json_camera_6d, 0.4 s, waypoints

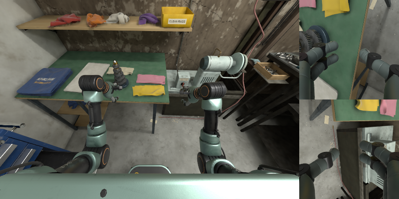R 212 -19 634, -17 7 98, 6 -99 8, 32, tips 0 -25 145, 12 25 146, -12 24 146. L -208 -39 642, 12 12 99, 4 99 -12, 34, tips 0 25 145, 12 -25 146, -12 -25 146. Base. Head 0 52. Camera 1386, 0 -62 -78
{"right": {"position": [0.212, -0.019, 0.634], "rotation": [-0.983, -0.070, -0.169, 0.056, -0.995, 0.083], "gripper": 0.032, "thumb": [0.000, -0.025, 0.145], "index": [0.012, 0.025, 0.146], "middle": [-0.012, 0.024, 0.146]}, "left": {"position": [-0.208, -0.039, 0.642], "rotation": [0.992, -0.055, -0.117, 0.040, 0.992, -0.121], "gripper": 0.034, "thumb": [0.000, 0.025, 0.145], "index": [0.012, -0.025, 0.146], "middle": [-0.012, -0.025, 0.146]}, "base": [0.000, 0.000, 0.000], "head": [0.001, 0.900]}

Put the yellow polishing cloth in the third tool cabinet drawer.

{"right": {"position": [0.111, -0.070, 0.733], "rotation": [-0.989, -0.060, -0.137, -0.011, -0.885, 0.466], "gripper": 0.036, "thumb": [0.000, -0.027, 0.146], "index": [0.012, 0.026, 0.147], "middle": [-0.012, 0.026, 0.147]}, "left": {"position": [-0.123, -0.067, 0.736], "rotation": [0.991, -0.098, -0.092, 0.041, 0.873, -0.486], "gripper": 0.036, "thumb": [0.000, 0.027, 0.145], "index": [0.012, -0.026, 0.147], "middle": [-0.012, -0.026, 0.147]}, "base": [0.000, 0.000, 0.000], "head": [0.001, 0.900]}
